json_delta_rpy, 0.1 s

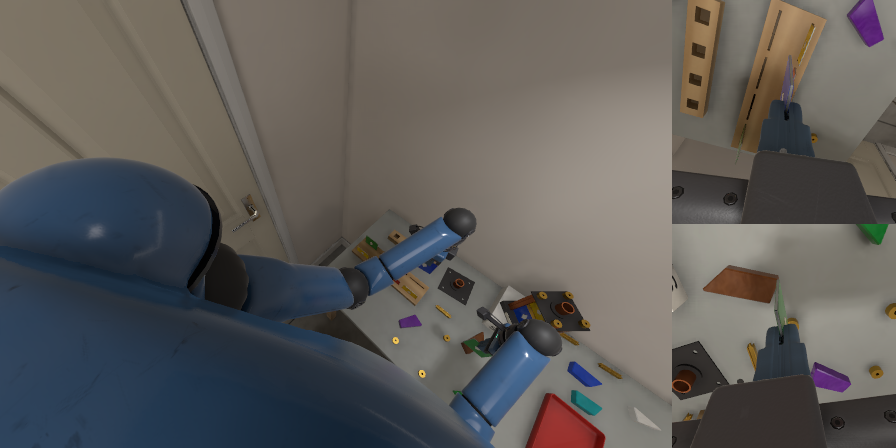R 387 -324 156, 0 0 -100, -97 25 0, 2. L 521 -68 258, 0 0 -100, -100 9 0, 2. Base. Camera 92 36 945, 48 28 -83, 51 -86 0

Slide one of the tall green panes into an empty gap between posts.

{"right": {"grip": 0.00}, "left": {"grip": 0.01}, "base": {"forward": 0.0, "left": -5.3, "turn_left": -0.5}}
